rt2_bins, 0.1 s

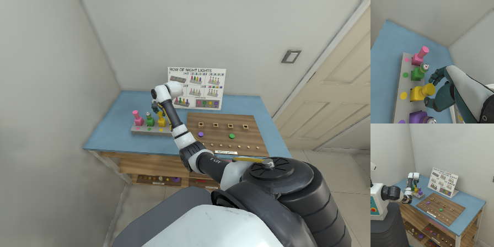R 602 -200 150, 0 -1 -100, 92 40 0, 39, tips 15 20 124, 24 74 125, 6 74 125, -10 41 66, -21 39 59. Base. Head -32 49. Camera 59 -44 680, 56 -34 -76, -52 -85 0

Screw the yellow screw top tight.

0 128 128 127 128 128 166 165 128 131 128 128 125 128 128 124 128 128 128 128 128 128 128 128 128 128 128 128
